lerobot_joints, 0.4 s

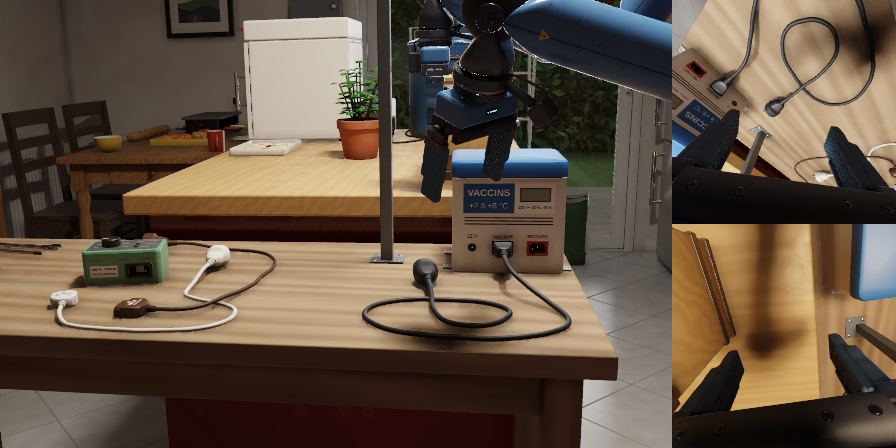R joints 15 25 90 0 -115 -15, 555 -346 226, 0 0 -100, 0 100 0, 94. L joints -8 11 98 21 -98 -37, 524 76 178, 13 -38 -92, 77 62 -15, 94. Torso joints 817. Camera 572 1018 332, 12 -97 -22, -99 -12 -3
{"right_j1.pos": 15.4, "right_j2.pos": 25.3, "right_j3.pos": 89.6, "right_j4.pos": 0.0, "right_j5.pos": -115.0, "right_j6.pos": -15.4, "right_grip.pos": 100, "left_j1.pos": -7.7, "left_j2.pos": 11.1, "left_j3.pos": 98.3, "left_j4.pos": 21.1, "left_j5.pos": -97.8, "left_j6.pos": -36.8, "left_grip.pos": 100, "t1.pos": 816.8}

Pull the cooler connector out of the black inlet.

{"right_j1.pos": 15.3, "right_j2.pos": 25.3, "right_j3.pos": 89.6, "right_j4.pos": 0.0, "right_j5.pos": -114.9, "right_j6.pos": -15.3, "right_grip.pos": 100, "left_j1.pos": -8.8, "left_j2.pos": 7.2, "left_j3.pos": 98.5, "left_j4.pos": 28.6, "left_j5.pos": -93.8, "left_j6.pos": -51.1, "left_grip.pos": 100, "t1.pos": 816.9}
